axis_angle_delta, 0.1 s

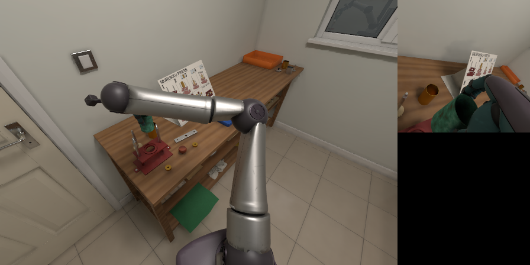R 567 214 266, 22 -6 -97, 94 -26 22, 49, tips 15 12 124, 24 76 125, 6 76 125, -10 43 56, -22 41 51. Base. Camera 22 134 649, 70 -19 -68, -26 -97 0

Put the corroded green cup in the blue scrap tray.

position: 2.6 -5.7 1.7; rotation: 0.04 -0.78 -0.63 4.0; gripper: 3.4; thumb: 0.2 3.3 -0.8; index: -0.1 -1.7 -0.4; middle: 0.0 -1.6 -0.4; ring: 0.0 0.0 0.0; little: 0.0 0.0 0.0
base: 0.0 0.0 0.0
